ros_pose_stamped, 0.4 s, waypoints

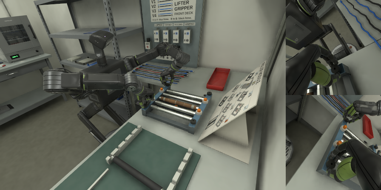R 415 -80 73, 0 -1 -100, 0 100 -1, 19, tips 15 27 124, 24 62 125, 6 61 125, -10 40 63, -21 39 57. L 415 195 73, -1 1 -100, 100 9 0, 20, tips 15 -27 124, 24 -62 125, 7 -62 125, -10 -40 64, -21 -39 58. Base. Camera 834 -605 552, -54 66 -52, 81 57 -11
right_pose: {position: {x: 0.4148, y: -0.0798, z: 0.0730}, orientation: {x: 0.002, y: -1.000, z: 0.003, w: 0.001}}
right_gripper: {position: 0.0191}
right_thumb: {thumb_x: 0.0150, thumb_y: 0.0273, thumb_z: 0.1238}
right_index: {index_x: 0.0238, index_y: 0.0618, index_z: 0.1253}
right_middle: {middle_x: 0.0060, middle_y: 0.0610, middle_z: 0.1249}
right_ring: {ring_x: -0.0099, ring_y: 0.0402, ring_z: 0.0633}
right_little: {little_x: -0.0210, little_y: 0.0390, little_z: 0.0573}
left_pose: {position: {x: 0.4153, y: 0.1950, z: 0.0728}, orientation: {x: -0.675, y: -0.738, z: -0.001, w: 0.004}}
left_gripper: {position: 0.0199}
left_thumb: {thumb_x: 0.0152, thumb_y: -0.0274, thumb_z: 0.1240}
left_index: {index_x: 0.0237, index_y: -0.0622, index_z: 0.1250}
left_middle: {middle_x: 0.0068, middle_y: -0.0624, middle_z: 0.1254}
left_ring: {ring_x: -0.0099, ring_y: -0.0402, ring_z: 0.0641}
left_little: {little_x: -0.0212, little_y: -0.0395, little_z: 0.0578}
base: {forward: 0.0000, left: 0.0000, turn_left: 0.000}

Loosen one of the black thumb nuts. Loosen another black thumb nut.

right_pose: {position: {x: 0.4150, y: -0.0791, z: 0.0731}, orientation: {x: 0.398, y: -0.917, z: 0.005, w: 0.004}}
right_gripper: {position: 0.0041}
right_thumb: {thumb_x: 0.0168, thumb_y: 0.0401, thumb_z: 0.1211}
right_index: {index_x: 0.0228, index_y: 0.0538, index_z: 0.1233}
right_middle: {middle_x: 0.0060, middle_y: 0.0540, middle_z: 0.1229}
right_ring: {ring_x: -0.0098, ring_y: 0.0402, ring_z: 0.0586}
right_little: {little_x: -0.0200, little_y: 0.0390, little_z: 0.0543}
left_pose: {position: {x: 0.4156, y: 0.1953, z: 0.0727}, orientation: {x: -0.413, y: -0.911, z: -0.001, w: 0.002}}
left_gripper: {position: 0.0049}
left_thumb: {thumb_x: 0.0162, thumb_y: -0.0378, thumb_z: 0.1210}
left_index: {index_x: 0.0230, index_y: -0.0579, index_z: 0.1238}
left_middle: {middle_x: 0.0059, middle_y: -0.0547, middle_z: 0.1225}
left_ring: {ring_x: -0.0099, ring_y: -0.0402, ring_z: 0.0611}
left_little: {little_x: -0.0210, little_y: -0.0403, little_z: 0.0542}
base: {forward: 0.0000, left: -0.0001, turn_left: 0.000}
